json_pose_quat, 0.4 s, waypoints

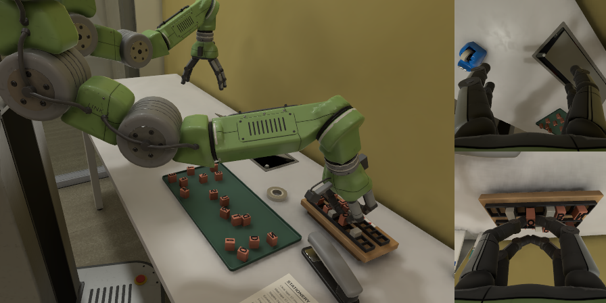R 638 -249 77, 45 11 -89, -24 97 0, 7, tips 18 -10 146, 18 13 146, -18 5 143, -18 -5 143. L 409 421 162, 0 0 -100, 87 -50 0, 126, tips 18 74 147, 18 -74 147, -18 -74 147, -18 74 147. Base. Camera 233 -716 504, 21 85 -48, 98 -21 6
{"right": {"position": [0.638, -0.249, 0.077], "rotation": [0.235, -0.119, 0.964, 0.028], "gripper": 0.007, "thumb": [0.018, -0.010, 0.146], "index": [0.018, 0.013, 0.146], "middle": [-0.018, 0.005, 0.143], "ring": [-0.018, -0.005, 0.143]}, "left": {"position": [0.409, 0.421, 0.162], "rotation": [0.000, -0.866, -0.499, 0.001], "gripper": 0.126, "thumb": [0.018, 0.074, 0.147], "index": [0.018, -0.074, 0.147], "middle": [-0.018, -0.074, 0.147], "ring": [-0.018, 0.074, 0.147]}, "base": [0.000, 0.000, 0.000]}

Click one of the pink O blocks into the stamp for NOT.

{"right": {"position": [0.638, -0.249, 0.069], "rotation": [0.236, -0.119, 0.964, 0.028], "gripper": 0.000, "thumb": [0.018, 0.018, 0.128], "index": [0.018, -0.028, 0.118], "middle": [-0.018, -0.028, 0.120], "ring": [-0.018, 0.028, 0.119]}}
